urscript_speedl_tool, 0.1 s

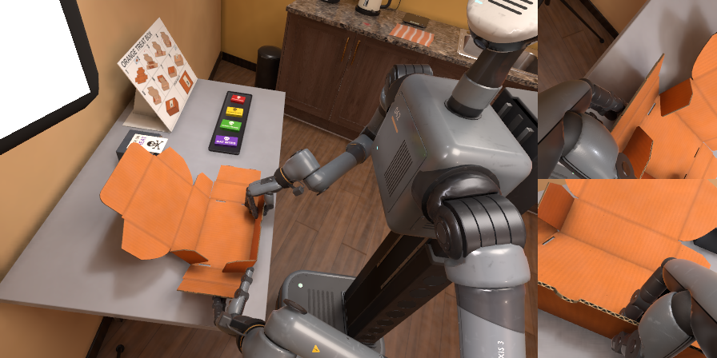R 52 771 571, -7 95 -30, -99 -3 14, 0, tips 16 29 122, 23 42 122, 6 45 122, -13 47 120. L 5 680 297, 2 21 98, 52 -84 17, 96, tips 17 12 122, 29 -105 124, 6 -109 125, -18 -107 121. Base. Camera 804, 9 73 68, 99 -12 0

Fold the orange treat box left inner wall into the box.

speedl(in_tool([0.000, 0.000, 0.000, 0.00, 0.00, 0.00]), a=5) # right
rq_move(255) # right
set_thumb([0.000, 0.000, 0.000]) # right
set_index([0.000, 0.000, 0.000]) # right
set_middle([0.000, 0.000, 0.000]) # right
set_ring([0.000, 0.000, 0.000]) # right
speedl(in_tool([-0.023, -0.015, -0.005, -0.25, -0.24, 0.91]), a=5) # left
rq_move(0) # left
set_thumb([0.000, 0.000, 0.000]) # left
set_index([0.000, 0.000, 0.000]) # left
set_middle([0.000, 0.009, -0.004]) # left
set_ring([0.000, 0.000, 0.000]) # left
set_base([0.000, 0.000, 0.00])
